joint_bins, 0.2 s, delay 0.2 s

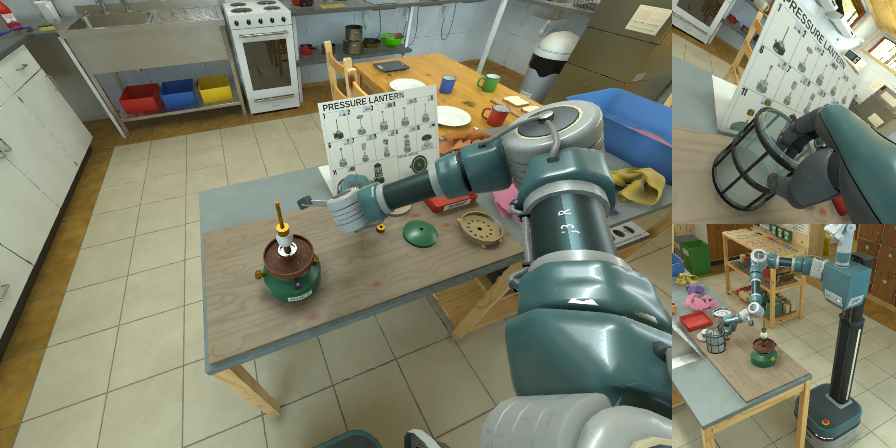R joints 98 44 -130 104 -158 74 -62, 628 -262 111, 33 -24 -91, 80 -44 41, 18, tips 15 31 124, 24 64 125, 6 63 125, -10 41 61, -21 39 56. Torso joints 706. Base. Head -20 48. Camera 128 -31 625, 63 -23 -74, -34 -94 0

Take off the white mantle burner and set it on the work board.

131 129 129 130 131 129 125 45 128 128 128 128 127 128 128 128 128 128 128 128 128 128 129 128 128 128 128 128 128
